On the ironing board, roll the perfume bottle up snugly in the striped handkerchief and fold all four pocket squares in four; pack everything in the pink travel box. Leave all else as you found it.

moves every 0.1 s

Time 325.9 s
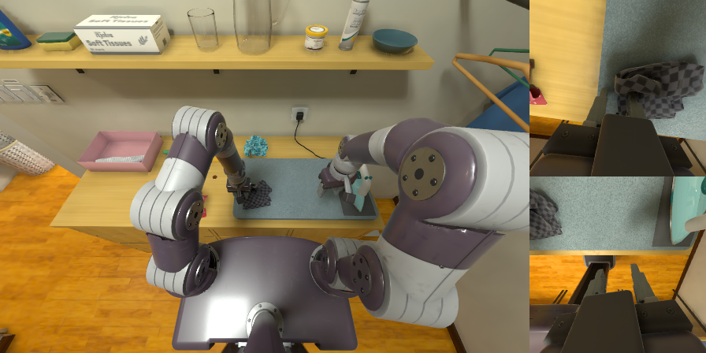C558 R553641321500600500599500517047e547536271 L472687341500600500600500499036e466564318 E500557

L493483499
L493480499
L494476499
L494472500
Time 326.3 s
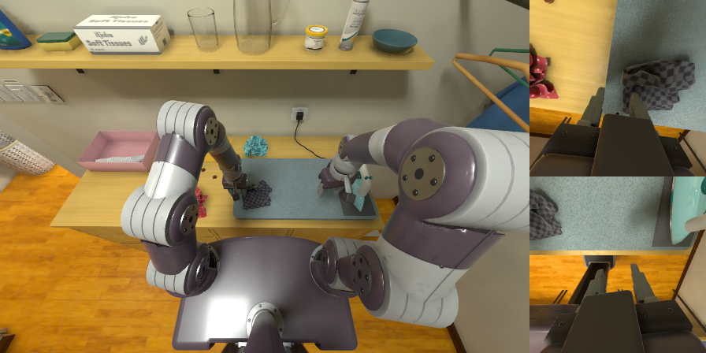C558 R553641322500600500599500517047e547536271 L469679341500600501600500499046e463558313 E500557

L494467502
L495466501
L497477501
hold
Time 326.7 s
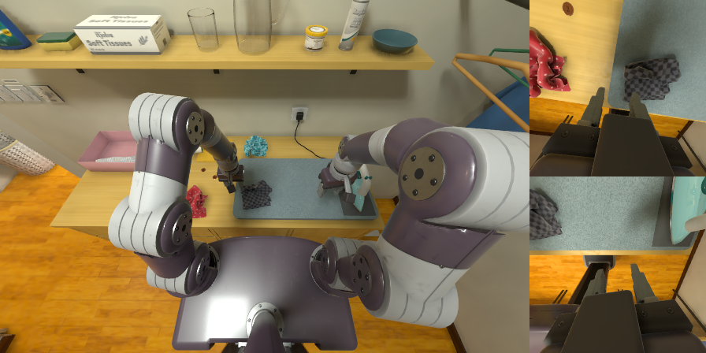C558 R553641322500600500599500517047e547536272 L467666342500600501600500499046e460550306 E500557

hold
hold
hold
hold
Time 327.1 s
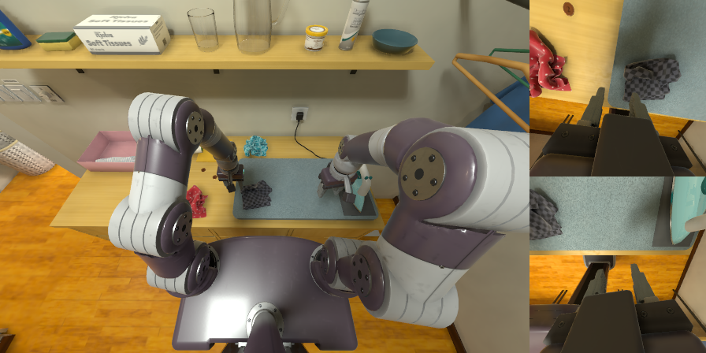C558 R553641321500600500599500517047e547536271 L467667342500600500600500499046e460550306 E500557

B496499500
B484497500
B468494499
B457491499
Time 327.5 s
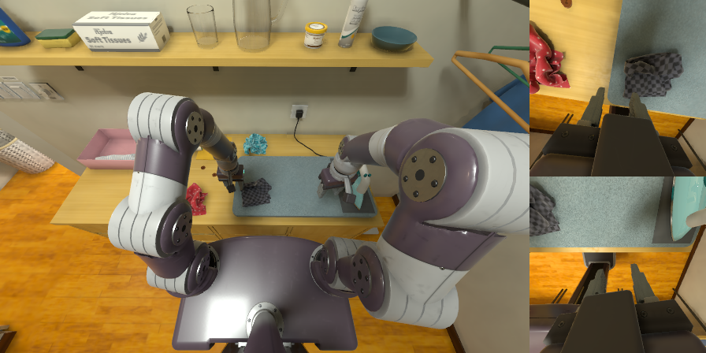C558 R553641320500600499599500517047e548536267 L467667341500600500600500499046e460549302 E500557

B454490499
L501498497 B460492500
B474495500
hold
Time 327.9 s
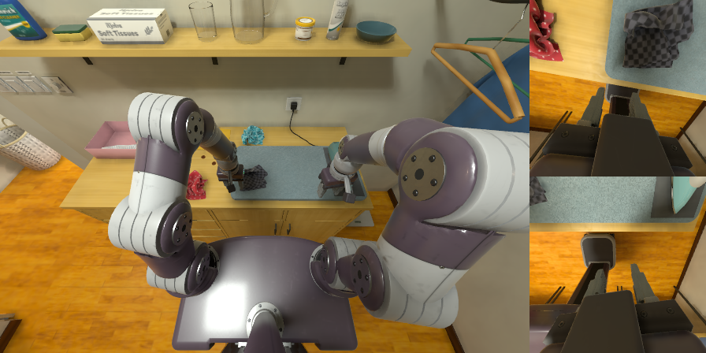C557 R553640323499600501599500517047e546536275 L467665344500600501600500499046e459550310 E500557

hold
hold
hold
hold
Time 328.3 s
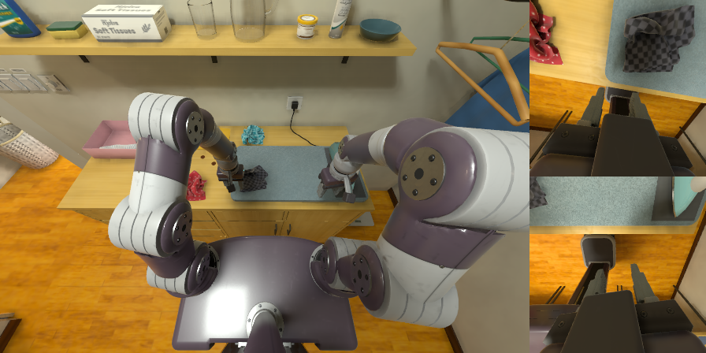C558 R553641321500600500599500517047e547536270 L467667342500600500600500499046e460550305 E500557

hold
hold
hold
hold
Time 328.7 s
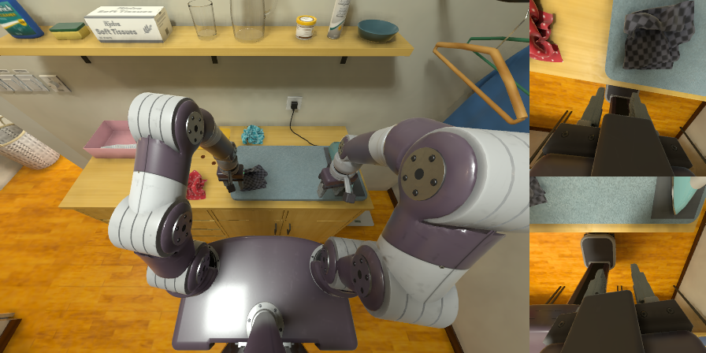C558 R553641322500600500599500517047e547536272 L467666343500600500600500499046e460550307 E500557

hold
R495503515500496500503e501500519 L507501508500496500503
R491506532500492500500e501501539 L515504518500491500500e505504507
R489509540500491500497e502501527 L517507523500490500495e510514515
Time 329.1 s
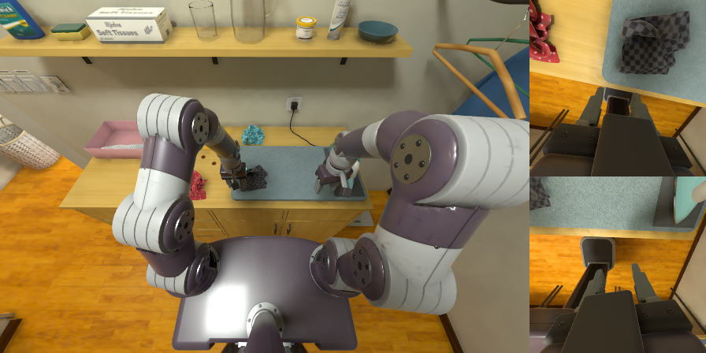C557 R551643329500600500597500523049e547537280 L470668347500600500600500506049e462553310 E500557

R489510539500491500500e498509538 L517509523500490500500e506508508
R490510534500490500500e499504524 L515509518500490499500e509514515
R491509530501490500500e498510532 L513510515500489499500e505506509
R491510526501491500500e499506517 L511511512500489500500e508514514
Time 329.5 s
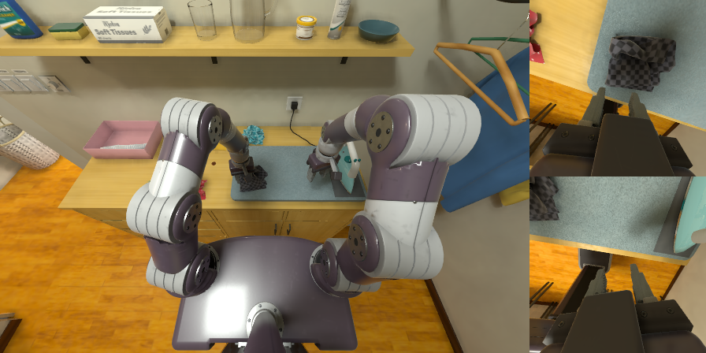C558 R547647343500600500593500536045e546541293 L477672354500600500598500521044e466558315 E500557

R491510525501491500500e497511526 L510511512501490500500e505507507
R491510522500490500500 L508513510501490500500
R492510519500491500500 L506514507500490499500
R493511516501492500500 L505515505500491499500
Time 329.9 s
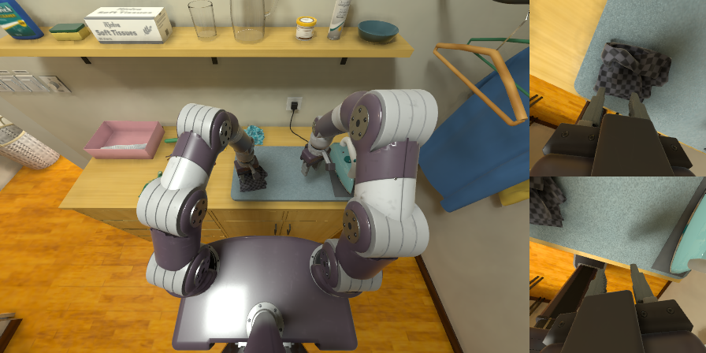C558 R544652353500600499587500548045e545546303 L480678359500600499593500536044e468565320 E500557

R493510514501493500500 L504516503500492500500
R494510511501494500500 L503518501501493500500
R495510508500495500500 L502519501501494500500
R497506504500497500500 L500512500
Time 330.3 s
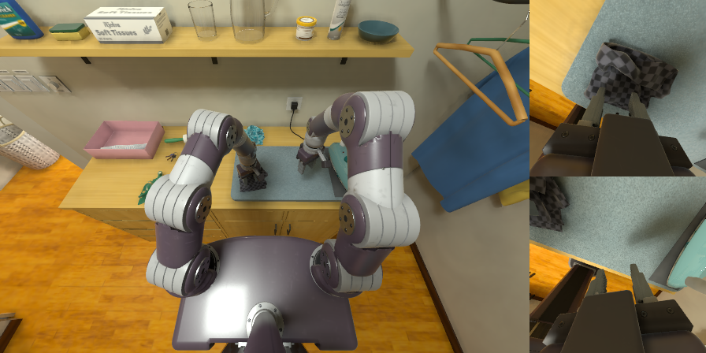C558 R541657358500600500583500556045e544551309 L482686360500600500589500546044e470571323 E500557

hold
hold
hold
L500499499500499500500
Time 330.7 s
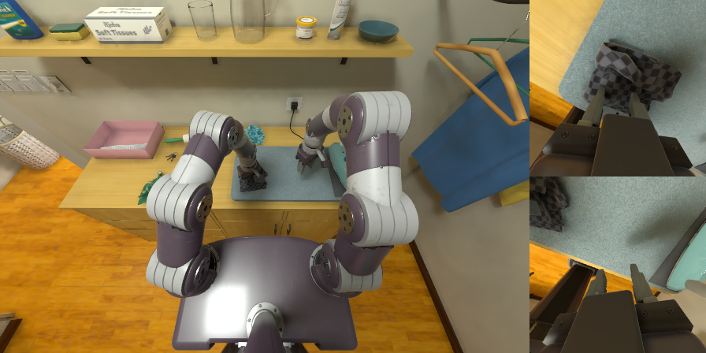C558 R541657359500600500582500557045e543551309 L482687360500600500589500546044e470572324 E500557

hold
L501501499
L501504498
L502506497
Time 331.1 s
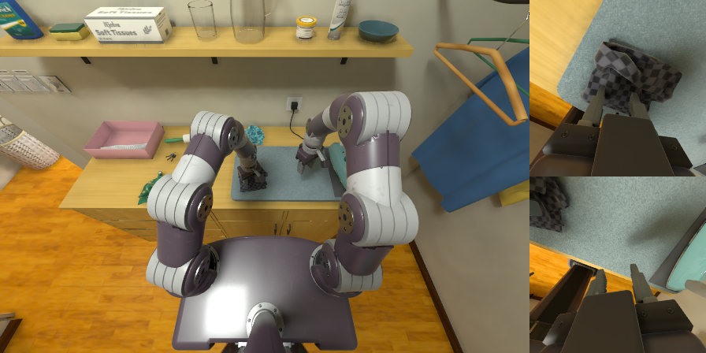C558 R541657359500600500582500557045e544551309 L482688360500600500588500547044e471572324 E500557

L502507496
L501505497
hold
hold
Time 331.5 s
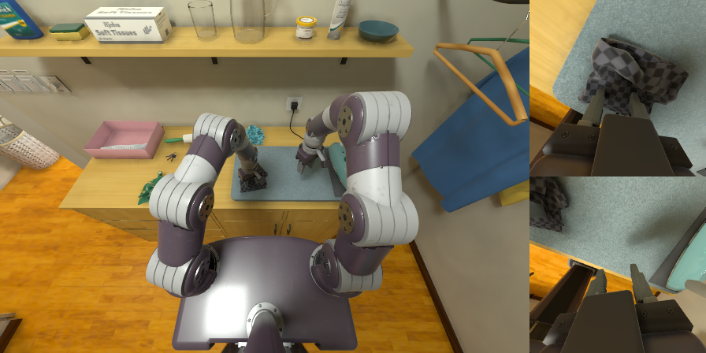C558 R541657359500600500582500557045e543551309 L483691359500600500588500547044e471574324 E500557

L500499498
hold
L500500499
L500501499
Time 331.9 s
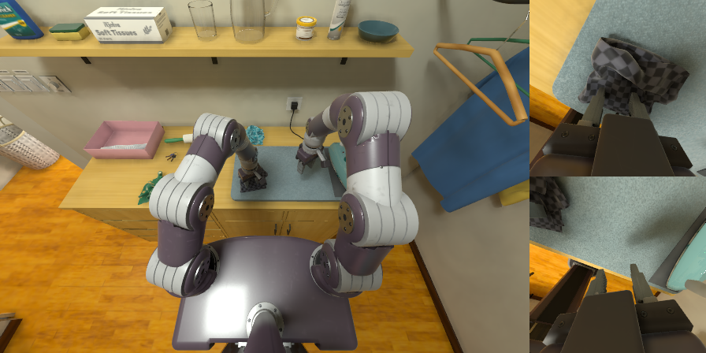C558 R541657359500600500582500557045e543551309 L483691359500600500588500547044e471574324 E500557

L500502499
L500503499
L500503499500500499490
hold
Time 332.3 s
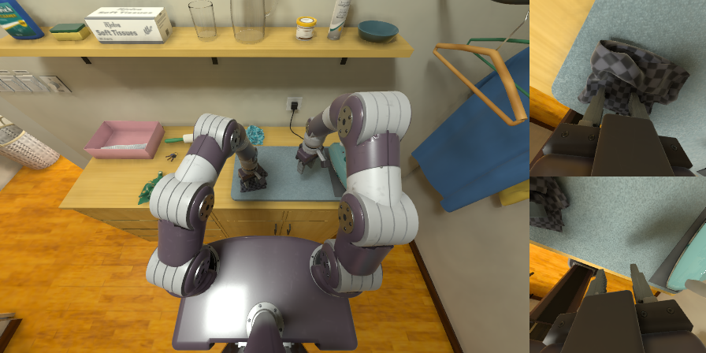C558 R541657359500600500582500557045e544551310 L483691360500600500588500547035e471574325 E500557

hold
hold
L500503499500500500490
hold
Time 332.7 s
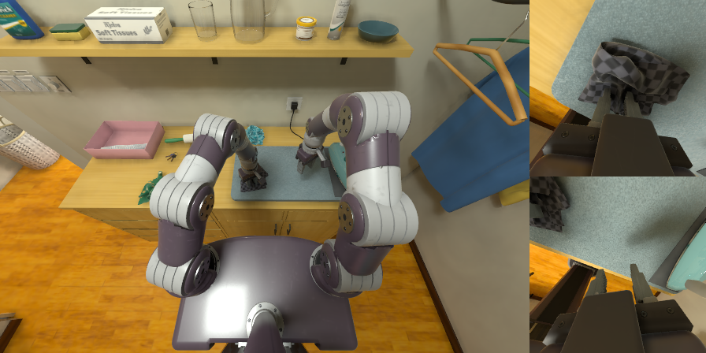C558 R541657359500600500582500557045e544551310 L483691360500600499588500547026e471574325 E500557

hold
L499502499
L499502499501500500490
L500503499501500500490
hold
L500502498
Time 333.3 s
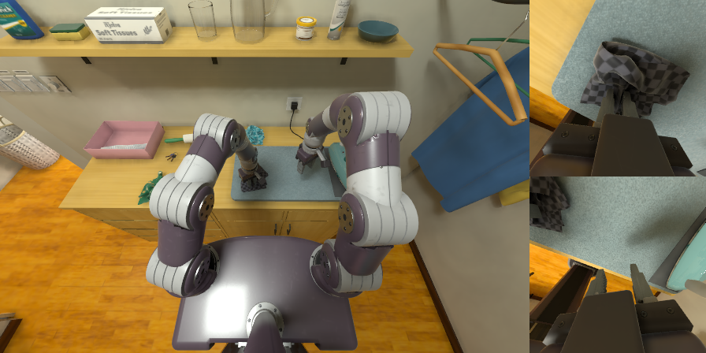C558 R541657359500600500582500557045e544551310 L483691360500600500588500547016e471574325 E500557

L500502498500500500493
hold
L500503499
hold
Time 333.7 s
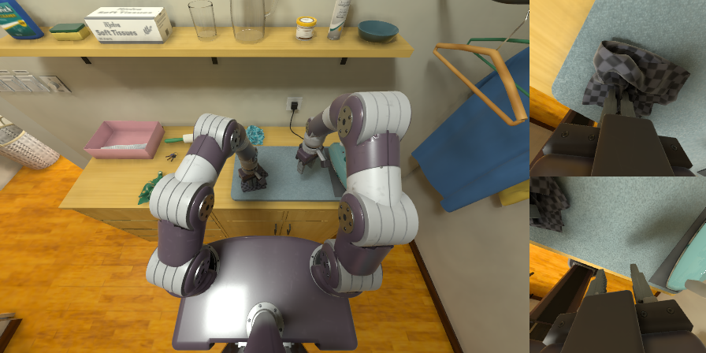C558 R541657359500600500582500557045e544551310 L483691360500600500588500547010e471574325 E500557

L500502499500499500495
L500502499500499500495
L499503498
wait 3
L499502498
hold
L499503498
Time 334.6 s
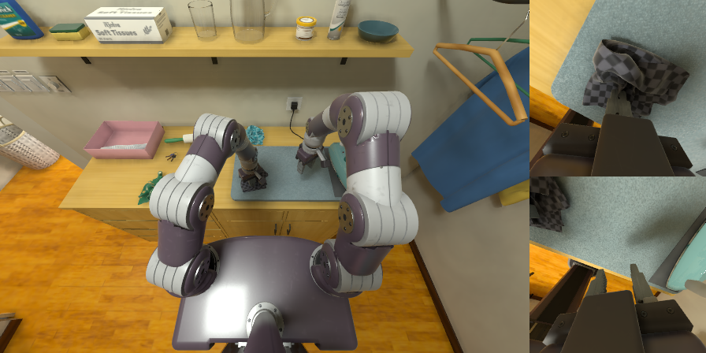C558 R541657359500600500582500557045e543551310 L483691360500600500588500548002e471574325 E500557

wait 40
L499502498
hold
L499503498
hold
hold
R496501501500499500500 L495496497500506500500
R493502503 L491490496500511500500
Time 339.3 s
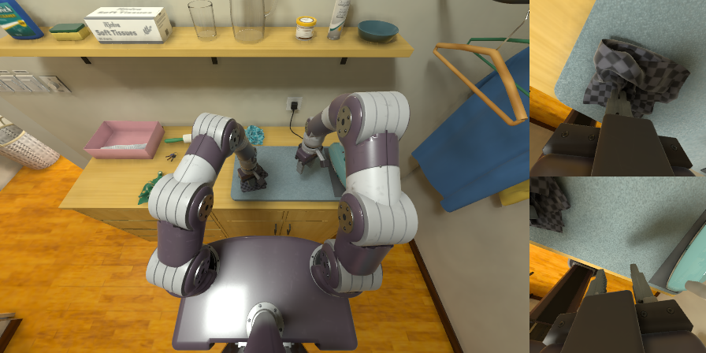C558 R540658359500600500582500558045e543551310 L482690359500600500591500542002e471573324 E500557

R492503503 L490486496500513500500
R492503502501499500500 L490485496500513500500
R492503502 L491486496500513500500
R491504502500499501500 L491488496500513500500
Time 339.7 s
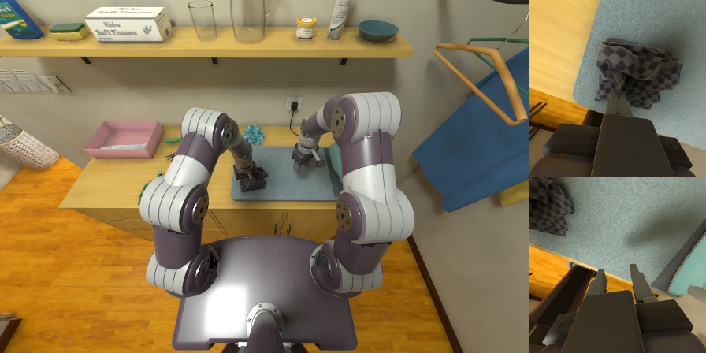C558 R537659361500600500581500558045e542553311 L478684358500600500597500524002e468568322 E500557

R490504503 L491491497500512500500
R490504503 L490492497500512501500
R490505503501499500500 L490493497500513501500
R489505503 L490493497500513500500
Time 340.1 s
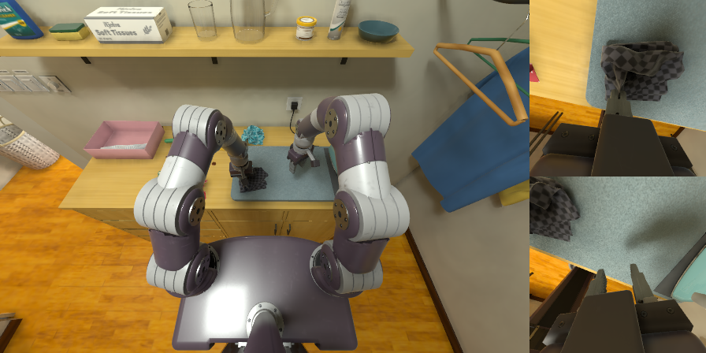C558 R533662362500600500580500560045e540555313 L474681357500600500600500505002e465565320 E500557

R489505503 L490494496500512500500
R489506503500499500500 L490494497500512500500
R488507503 L491495497500512500500
R488506503 L491495497500512500500
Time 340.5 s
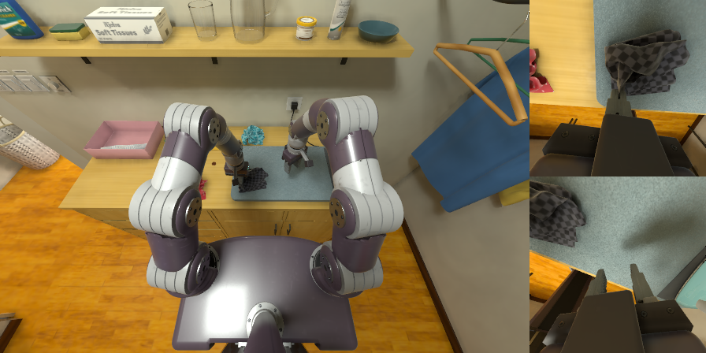C558 R527665364500600500580500560045e537557316 L470679356501600500599499487002e462563319 E500557

R488506503 L491495497500512501500
R487506503500499500500 L492495498500512501500
R487507502 L493496498500512500500
R487507503501499501500 L493497498500512500500
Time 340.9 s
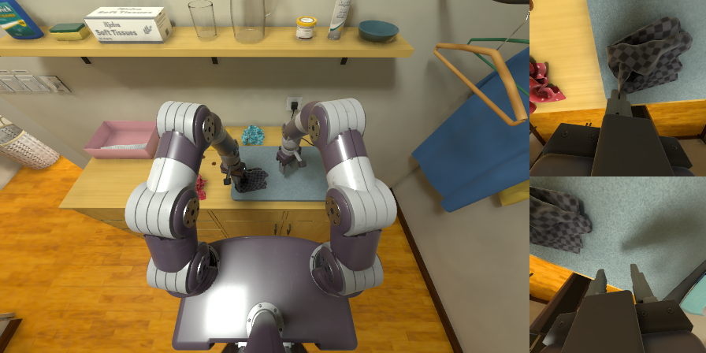C558 R522668366500600500579500561045e534560318 L466677355500600500595500469002e460561318 E500557

R487507503 L494497498500512500500
R487508503500499500500 L495497498500512500500
R486508503500499500500 L495496498500512501500
R485508503 L495497498500511501500
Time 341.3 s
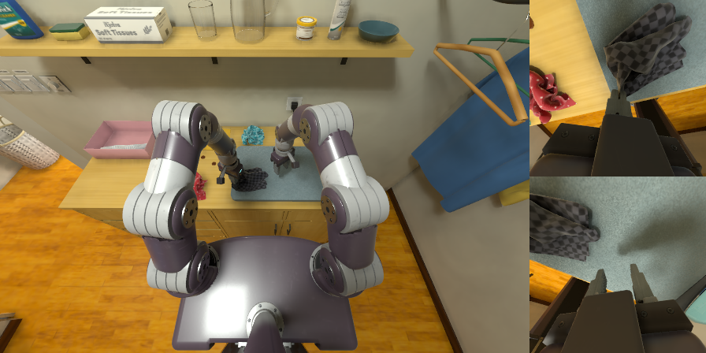C558 R516672368500600500578500562045e530564320 L464676355500600500588500452002e459560317 E500557

R485508503501499500500 L495497498500511500500
R485509502 L496497498500511500500
R485509502500499501500 L496497498500512500500
R485509503500499501500 L497498498500512500500
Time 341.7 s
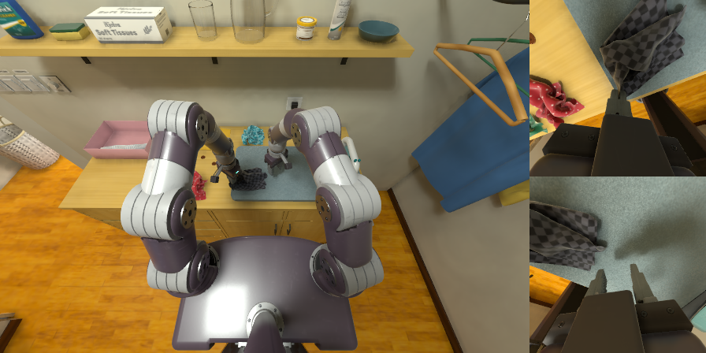C558 R510676369500600500577500563045e526568322 L462675354500600500579500438002e458560316 E500557

R484510503500499500500 L497498499500512500500
R485510502500499500500 L498498499500511500500
R491505501
L500499499500502500500
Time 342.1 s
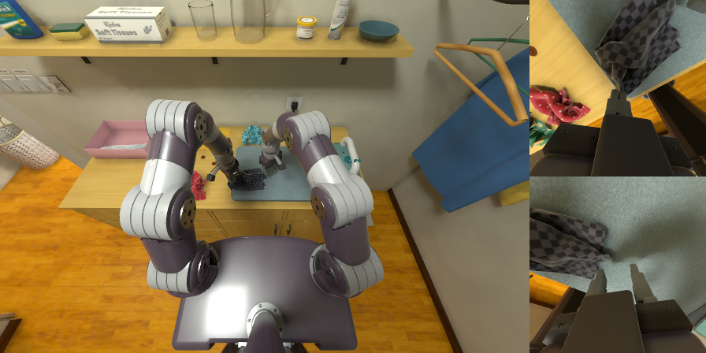C558 R505679370500600500577500564045e523573324 L462675354500600500570499429002e457559316 E500557

hold
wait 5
R501499499
hold
hold
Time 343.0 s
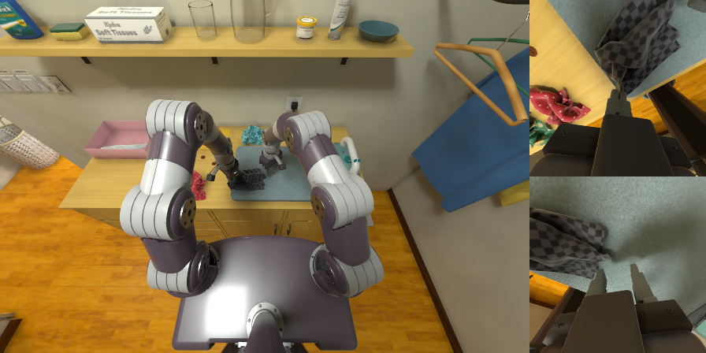C558 R505679370500600500577500564045e523573324 L461675354500600500570499429002e457559316 E500557

hold
R493504499501504500504
R487509499501508500500
R485511498500509500500
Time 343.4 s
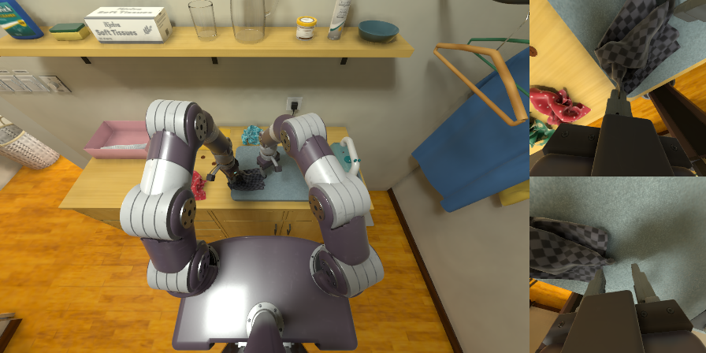C558 R501682370500600500581500558049e521574325 L461675354500600500570499429002e457559316 E500557

R486511499500509500500
R488512499501507500500
R491512499501505501500
R495507499500503501500
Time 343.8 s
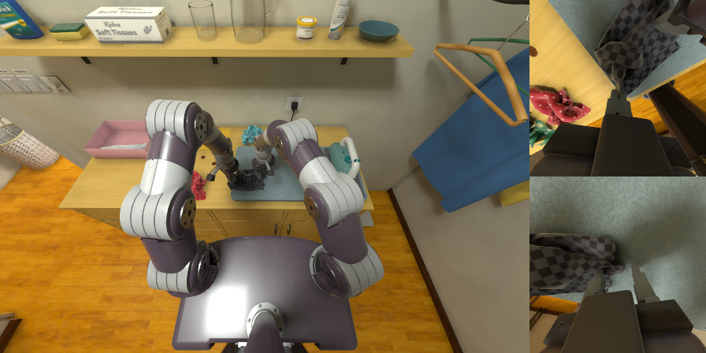C558 R497687370500600500587500550049e517579326 L462675354500600500570499429002e457559316 E500557

hold
hold
hold
R499502498
R497506497
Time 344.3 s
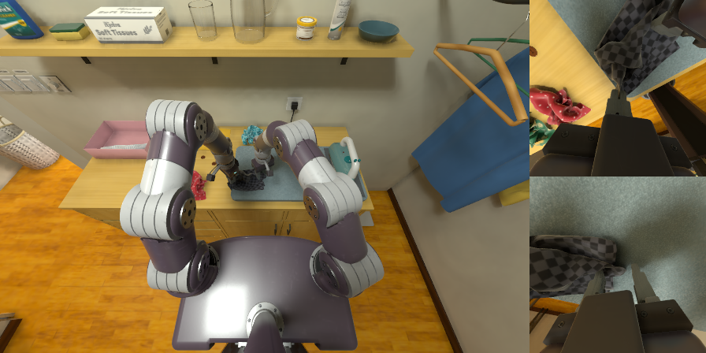C558 R496688370500600500587500550049e517580326 L461675354500600500570499429002e457559316 E500557

R496507497
R496506497
R497504497
hold
